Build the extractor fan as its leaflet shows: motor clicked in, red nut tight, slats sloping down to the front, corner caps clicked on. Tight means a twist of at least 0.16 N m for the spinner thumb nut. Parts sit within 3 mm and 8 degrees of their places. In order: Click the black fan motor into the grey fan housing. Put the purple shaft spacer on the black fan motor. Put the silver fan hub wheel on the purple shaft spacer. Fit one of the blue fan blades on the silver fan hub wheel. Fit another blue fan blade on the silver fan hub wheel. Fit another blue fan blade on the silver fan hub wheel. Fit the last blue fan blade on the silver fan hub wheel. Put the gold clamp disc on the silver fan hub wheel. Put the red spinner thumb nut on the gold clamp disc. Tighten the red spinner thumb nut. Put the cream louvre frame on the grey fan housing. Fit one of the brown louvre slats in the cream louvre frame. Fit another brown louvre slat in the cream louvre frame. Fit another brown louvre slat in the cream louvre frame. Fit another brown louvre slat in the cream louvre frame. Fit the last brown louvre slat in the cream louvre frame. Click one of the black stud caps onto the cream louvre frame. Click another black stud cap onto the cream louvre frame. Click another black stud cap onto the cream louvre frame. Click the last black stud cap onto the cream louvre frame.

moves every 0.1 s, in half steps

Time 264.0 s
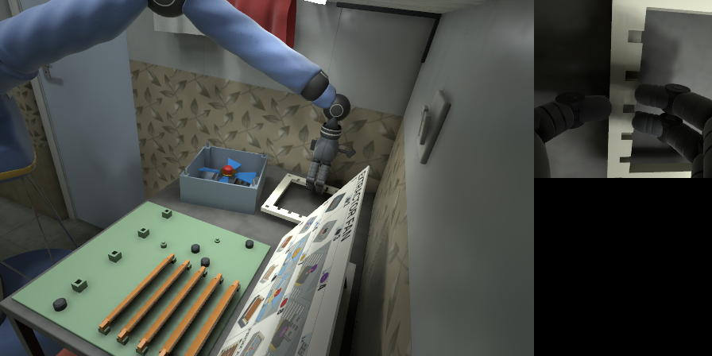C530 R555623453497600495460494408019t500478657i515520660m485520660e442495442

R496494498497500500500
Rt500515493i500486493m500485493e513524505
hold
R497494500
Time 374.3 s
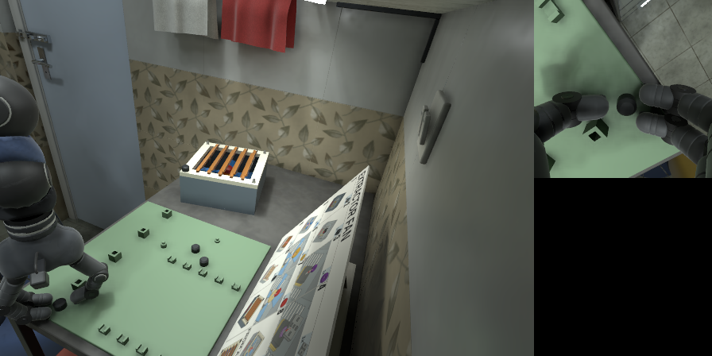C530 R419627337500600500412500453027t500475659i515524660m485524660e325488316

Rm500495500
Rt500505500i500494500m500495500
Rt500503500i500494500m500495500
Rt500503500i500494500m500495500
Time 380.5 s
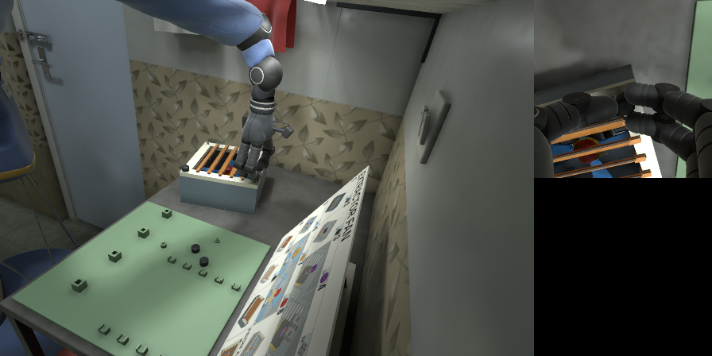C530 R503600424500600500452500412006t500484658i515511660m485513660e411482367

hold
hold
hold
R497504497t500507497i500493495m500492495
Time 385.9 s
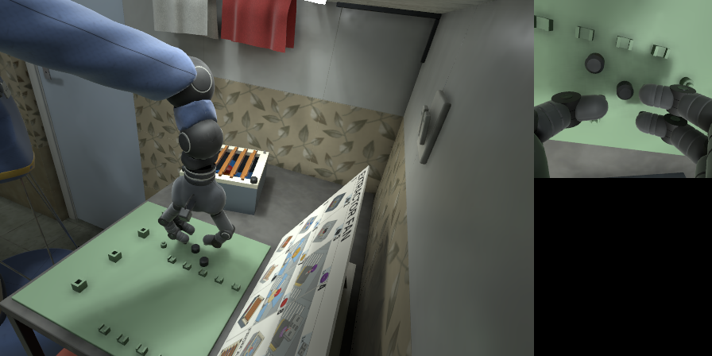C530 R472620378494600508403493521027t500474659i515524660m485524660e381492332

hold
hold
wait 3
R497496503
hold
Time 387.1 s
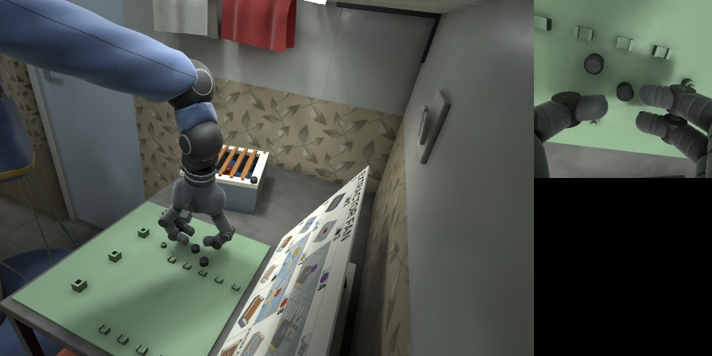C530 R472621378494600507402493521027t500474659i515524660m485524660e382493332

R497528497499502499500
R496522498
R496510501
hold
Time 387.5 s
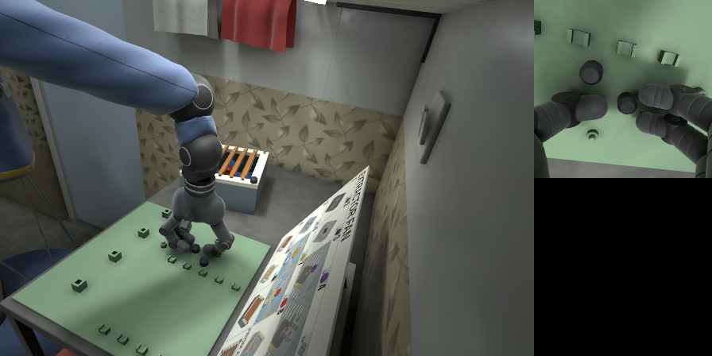C530 R472627378494600507403493522027t500474659i515524660m485524660e383495331

R497498500
Rt500505500i500496500m500495500
Rt500506500i500495500
Rm500495500
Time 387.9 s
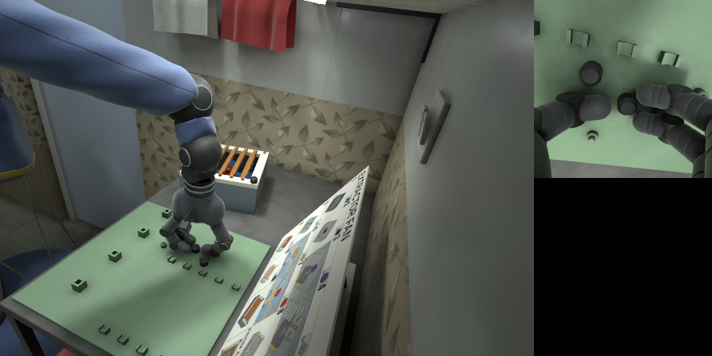C530 R472627378494600507403493522019t500479659i515520660m485520660e383495331

Rt500504500i500495500m500495500
Ri500495500m500495500
Rt500503500i500495500m500495500
Rt500503500i500495500m500495500
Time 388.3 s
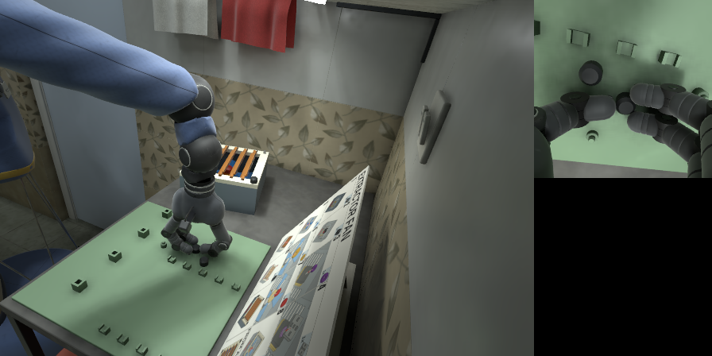C530 R472627378494600507403493522011t500482659i515515660m485515660e383495331

Rt500504500i500495500m500495500
Rt500499499i500499500m500499499
Rt500502498i500499499m500498498
Rt500505496i500497497m500496497
Rt500507496i500495497m500495497
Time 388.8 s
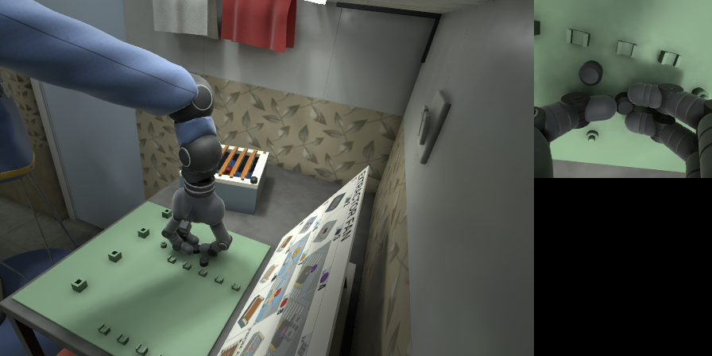C530 R472627378494600507403493522009t500482658i515514660m485513660e383495331

hold
Rt500506498i500495498m500495499
Ri500494498
Rt500506497m500497500
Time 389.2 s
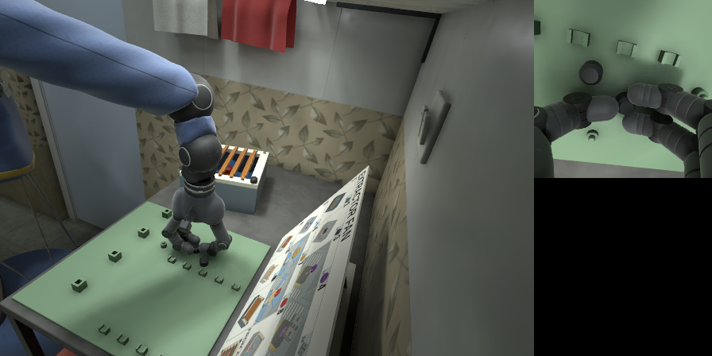C530 R472627378494600507403493522005t500484658i515513660m485510659e383495331

Rt500507497i500493497
hold
R499498501
R499494501
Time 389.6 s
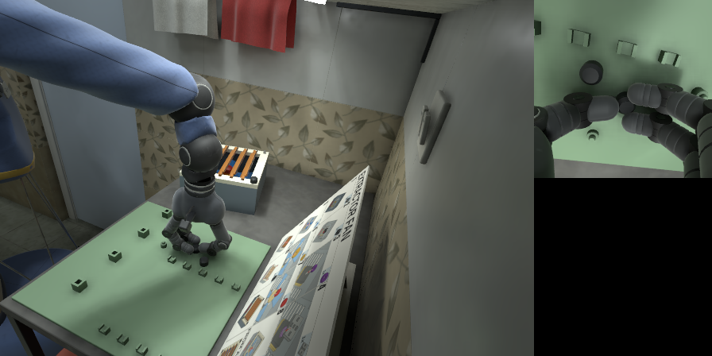C530 R472627378494600507403493522005t500484658i515513660m485510659e384495331

R497488503
R497480506i500492495m500497499
R504468516500506500500
R509460527500510500500
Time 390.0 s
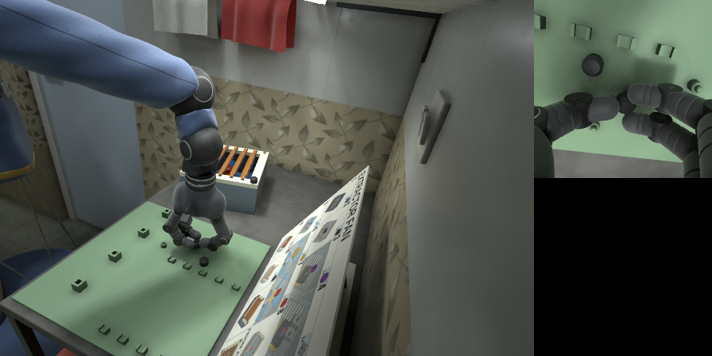C530 R473623380495600507403493523005t500485658i515514660m485510659e383494332

R516452546500516500500
R523446561500522500500
R528444573500526500500
R531444581500528500500
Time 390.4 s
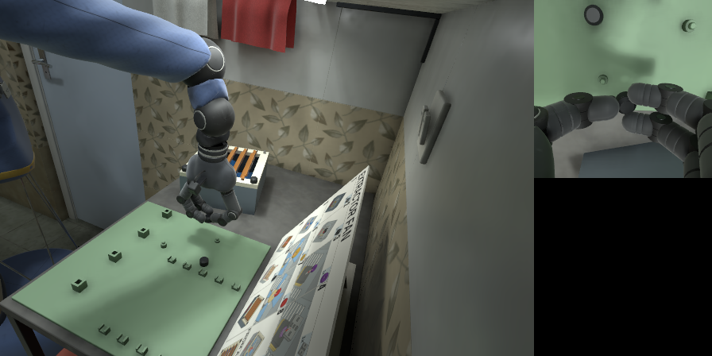C530 R478612392496600507408494539005t500485658i515514660m485510659e388494335

R531442584500530500500
R532444586500530500500
R533450587500532500500
R533458587500532500500
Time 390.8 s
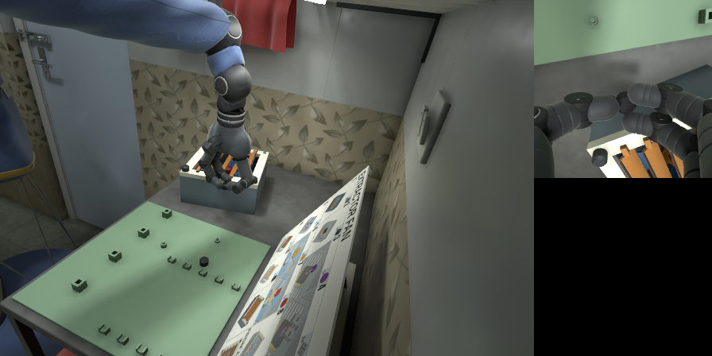C530 R486601412498600507420494559005t500485659i515514660m485510659e398494343

R533466587501532499500e550486555
R532476586501530499500e539462567
R535484589501532499500e541462575
R537490594504534499500e546484569
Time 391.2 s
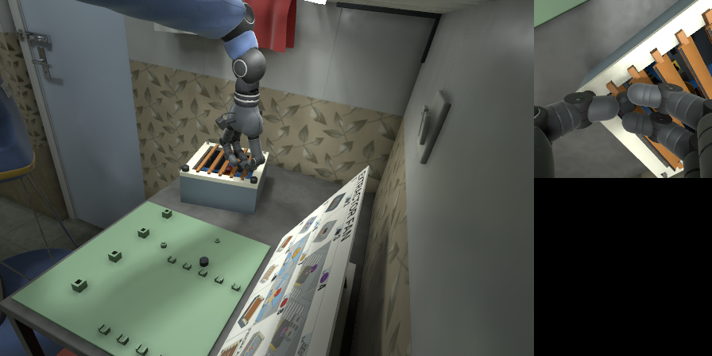C530 R494596431500600506437495578005t500485659i515514660m485510659e408486359

R539496596504534499500i500491494m500498500e549498563
R539496593503534497500
R536496593503534497500
R535500591504534499500
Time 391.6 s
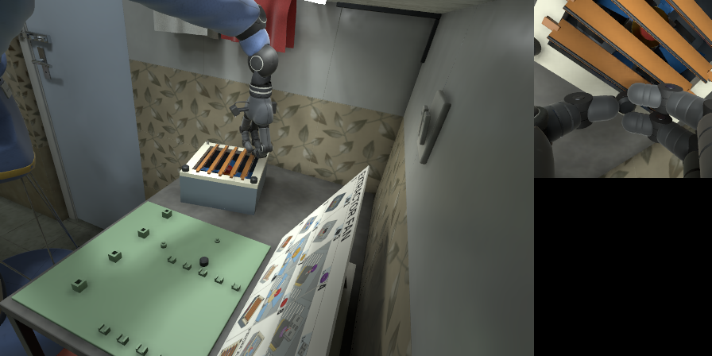C530 R503596453502600507460494591005t500485659i515513660m485510660e418483376

R531504581504530499500
R527508566503524497500
R519510546503516497500
R509510527503510497500
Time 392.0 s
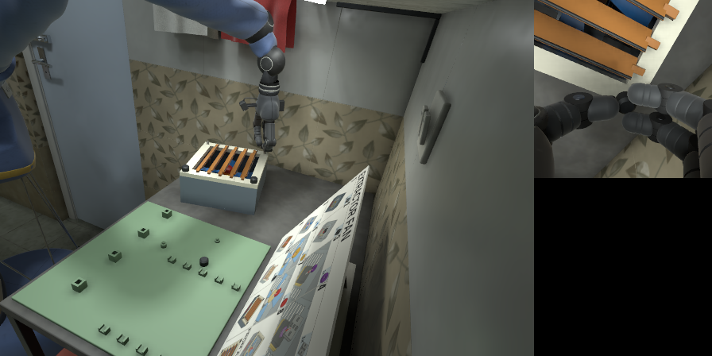C530 R509599468503600507478493597005t500485659i515513660m485510660e425484389

R504504513503506497500
R500500506
hold
hold
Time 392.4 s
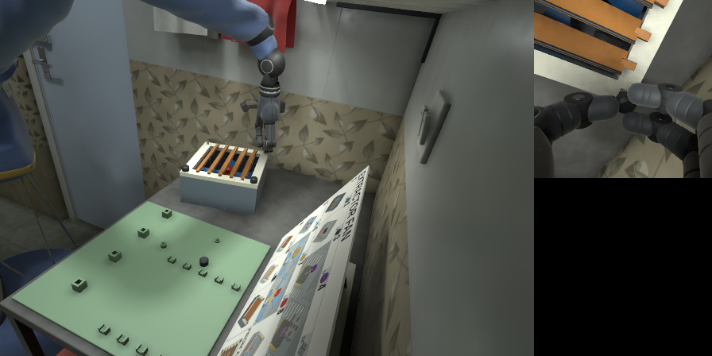C530 R510600470504600509480492598005t500485659i515513660m485510660e426485389

hold
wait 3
R497498497
hold
R497496500
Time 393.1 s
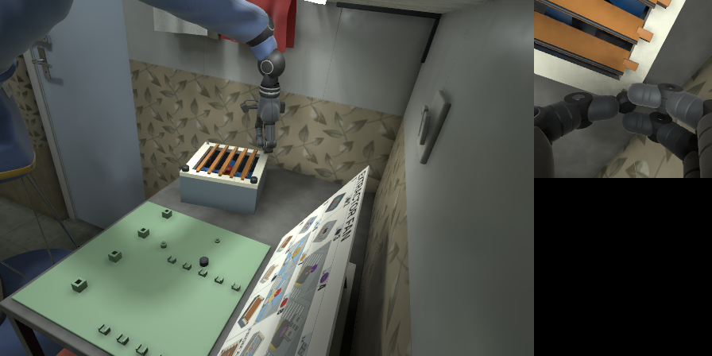C530 R510600470504600509480492598005t500485659i515513660m485510660e426485389

hold
Rt500507496i500489493
R497498500501500501500t500512493i500485491m500494498
R496502501t500516490i500483489m500491496
R496506501503500500500i500482488
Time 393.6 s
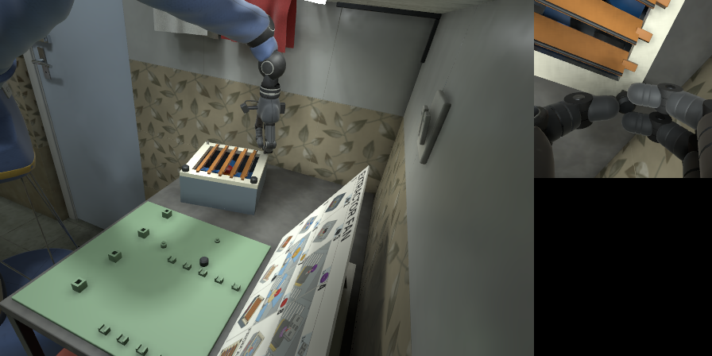C530 R510601470504599509480491598004t500485659i515513660m485510660e427486389

R497508500t500517489m500490495
R497508500i500481488
R497508500
R497508500
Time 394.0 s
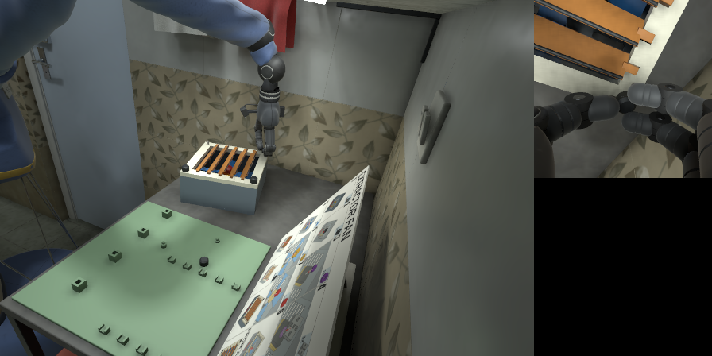C530 R510603470504599510480491598004t500485659i515513660m485510660e427487388

R497506500
R497508500
R497510500
R499510499
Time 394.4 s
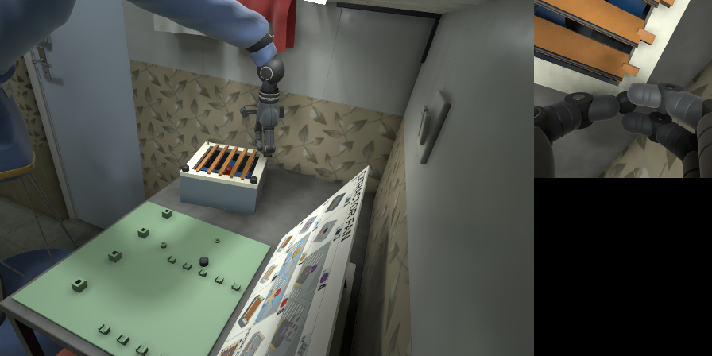C530 R510604470504599511480490598004t500485659i515513660m485510659e427488387

hold
R499504499
R499498499m500490497
R499494499
R499490499
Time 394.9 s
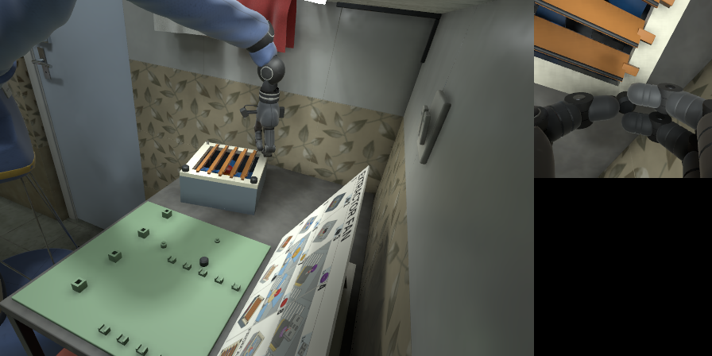C530 R510604470504599510480490598004t500485659i515513661m485510660e427488387

hold
Rt500518488i500480486m500489496
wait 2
Rt500511493i500487492m500493497
Rt500502499i500498499m500499500
Rt500499500i500501500m500501500
R499490501t500497500i500503500m500503500
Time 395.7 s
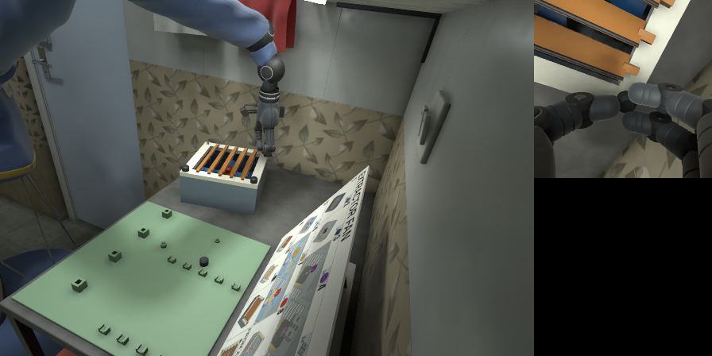C530 R510603470504599510480491598004t500485659i515514662m485510661e427487387

R499490501t500495500i500504499m500504499
R497490500t500493500i500506499m500508500
R496486496t500492499i500508499m500511500
R493480490500498500500t500499499i500501499m500505500
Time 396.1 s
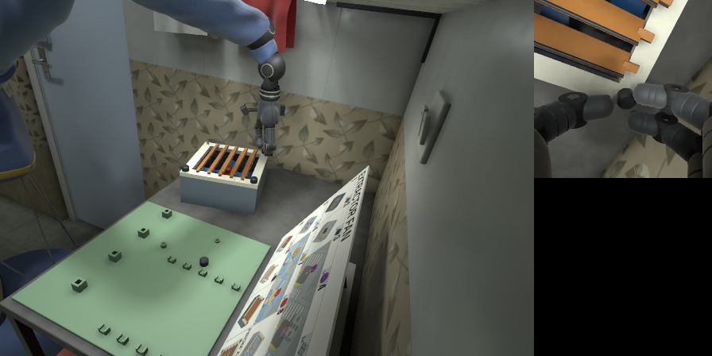C530 R510601470504599510480491598018t500478659i515520661m485517661e426486387

R488476476497494500500t500496499i500504499m500507499
R483474456497490500500
R476478437497486500500i500503500m500504500
R471484420497482500500
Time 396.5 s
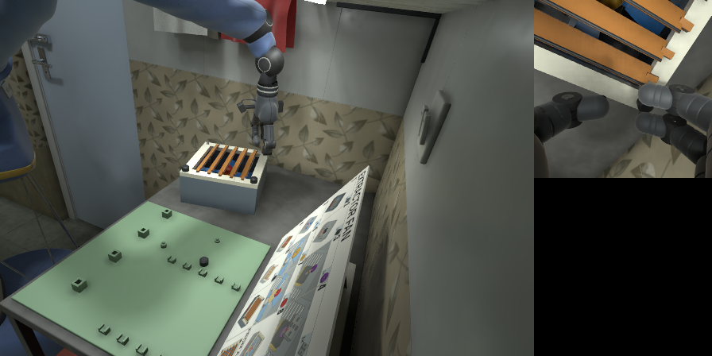C530 R507597460503600509473492596026t500475658i515523660m485524660e422485380

R468490409496478498500
R466494400494478500500
R464494399494478500500
R464496402494476500500
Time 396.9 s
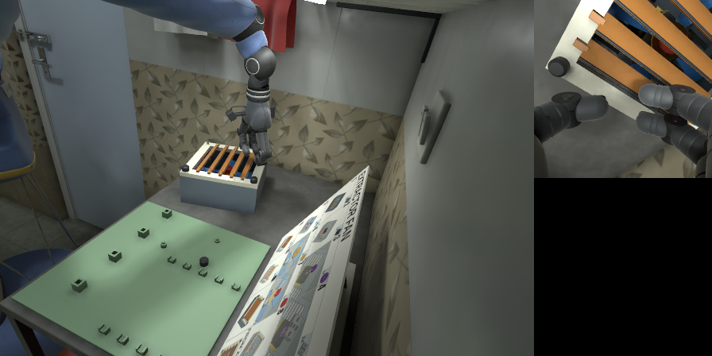C530 R500596439503600508457494590027t500475658i515524660m485524660e412487364

R466500403493476501500e460494458
R466506400493478501500e453476471
R466510400493478501500e456484468
R464518402494478500500e463502461
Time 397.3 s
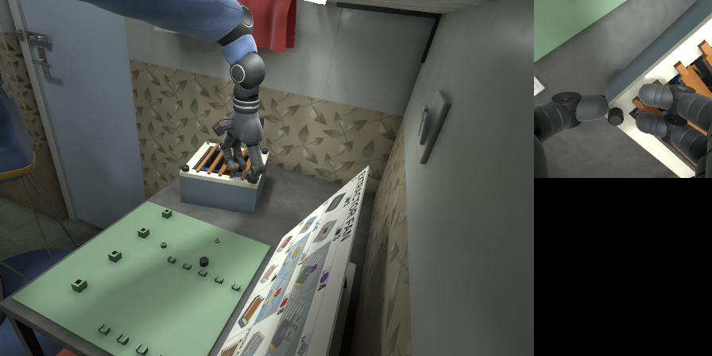C530 R493598417501600505442497581027t500475658i515524660m485524660e401484353

R468530403496480501500e466508461
R468536406496480501500e471510467
R468540409493478501500
R468540412494480500500
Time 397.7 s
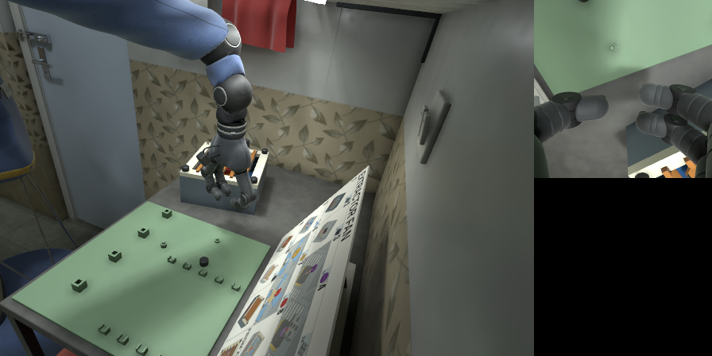C530 R487606396500600503429498570027t500475658i515524660m485524660e392486344

R468540412496480501500
R469538416496480501500
R472536424496482501500
R476530434497486500500
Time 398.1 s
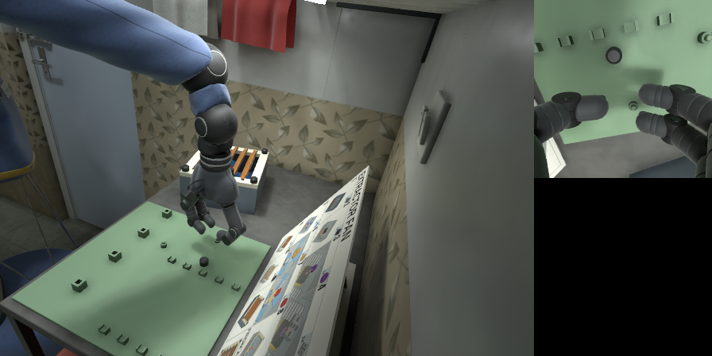C530 R481616377499600500419499559027t500475658i515524660m485524660e385486338

R481520451497490500500
R488512470497492500500
R492506483
hold
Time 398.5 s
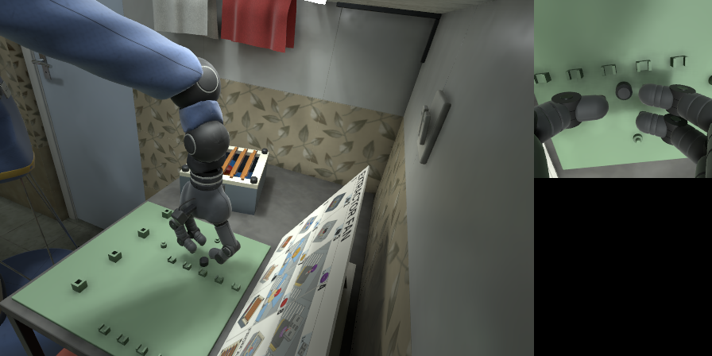C530 R478620369499600499416499554027t500475658i515524660m485524660e383486337

hold
hold
R497498500
hold
R497506500
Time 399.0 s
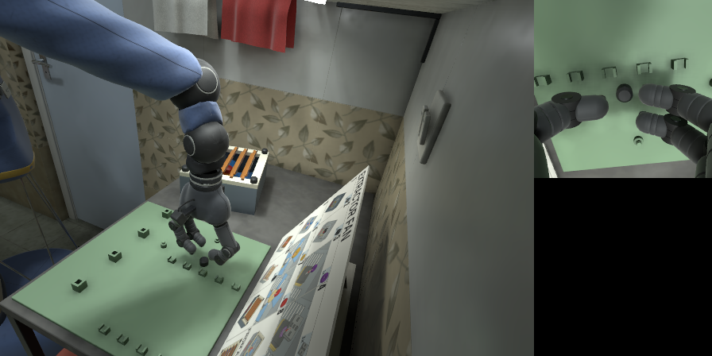C530 R478620368499600499416499554027t500475658i515524660m485524660e383486337

R499514501499498499500
R500524500
R499530499
R499522499
